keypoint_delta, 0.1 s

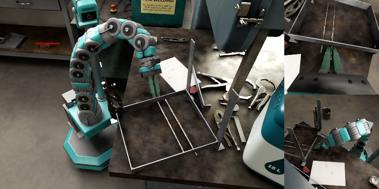R 65 663 600, 23 72 -65, -94 0 -33, 7. Camera 1637, 1 73 69, 100 -1 0

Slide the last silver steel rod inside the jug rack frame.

R499500500517499506484499495
